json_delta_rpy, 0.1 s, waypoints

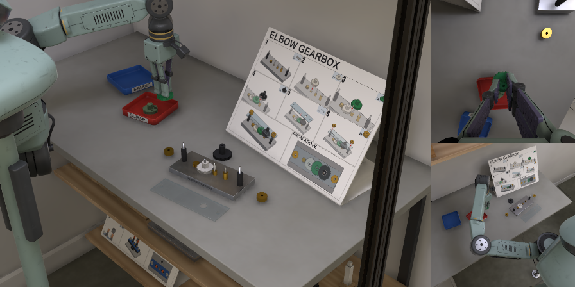R 720 23 113, 1 1 -100, -100 3 0, 13. Base. Camera -470 -1031 981, 67 50 -55, 59 -81 -2

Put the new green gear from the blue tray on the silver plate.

{"arm": {"position": {"x": -24.2, "y": -49.2, "z": -1.0}, "rotation": {"roll": -0.4, "pitch": 0.3, "yaw": -0.1}, "grip": 0.06}, "base": {"forward": -0.6, "left": -0.3, "turn_left": 0.0}}
